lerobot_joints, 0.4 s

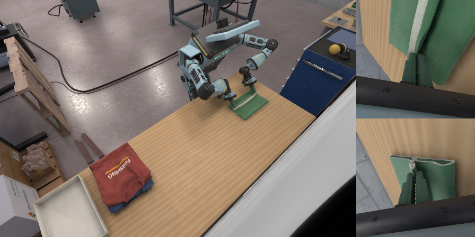R joints 116 28 -122 130 -158 87 29, 470 -114 44, 75 -1 -67, -67 0 -75, 4. L joints 113 38 -120 132 17 -83 22, 472 156 41, 74 0 -67, -67 1 -74, 3. Torso joints 407. Base. Camera 959 -1087 1207, -48 37 -80, 64 77 -3
{"right_j1.pos": 115.6, "right_j2.pos": 27.7, "right_j3.pos": -122.0, "right_j4.pos": 129.7, "right_j5.pos": -158.1, "right_j6.pos": 86.7, "right_j7.pos": 28.9, "right_grip.pos": 4, "left_j1.pos": 112.6, "left_j2.pos": 38.4, "left_j3.pos": -120.2, "left_j4.pos": 132.3, "left_j5.pos": 16.8, "left_j6.pos": -82.8, "left_j7.pos": 21.8, "left_grip.pos": 3, "t1.pos": 406.9, "forward.pos": 0.0, "left.pos": 0.0, "turn_left.pos": 0.0}

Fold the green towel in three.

{"right_j1.pos": 115.6, "right_j2.pos": 27.7, "right_j3.pos": -121.9, "right_j4.pos": 130.3, "right_j5.pos": -158.1, "right_j6.pos": 87.3, "right_j7.pos": 29.0, "right_grip.pos": 33, "left_j1.pos": 112.7, "left_j2.pos": 38.6, "left_j3.pos": -120.1, "left_j4.pos": 132.9, "left_j5.pos": 16.9, "left_j6.pos": -83.2, "left_j7.pos": 21.8, "left_grip.pos": 32, "t1.pos": 406.9, "forward.pos": -0.1, "left.pos": 0.0, "turn_left.pos": 0.0}
